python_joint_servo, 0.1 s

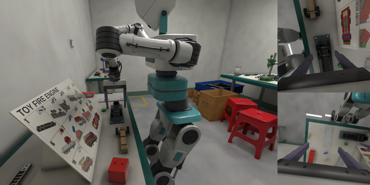R joints -17 132 23 104 -51 81 -154, 406 -350 287, 0 0 -100, 0 100 0, 128. L joints 99 11 -108 108 -87 72 5, 352 -5 73, 1 0 -100, 100 1 1, 96. Torso joints 357. Base. Camera 339 745 395, -16 -94 -30, -98 17 -1
right.servo_j([-0.298, 2.305, 0.394, 1.817, -0.890, 1.414, -2.691])
right.gripper.move(0.128)
left.servo_j([1.730, 0.191, -1.888, 1.881, -1.510, 1.252, 0.093])
left.gripper.move(0.096)
torso.move(0.357)
base.move(0.000, 0.000, 0.000)

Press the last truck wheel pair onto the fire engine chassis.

right.servo_j([-0.297, 2.307, 0.395, 1.816, -0.888, 1.417, -2.691])
left.servo_j([1.816, 0.334, -1.874, 2.009, -1.451, 1.278, 0.060])
torso.move(0.356)
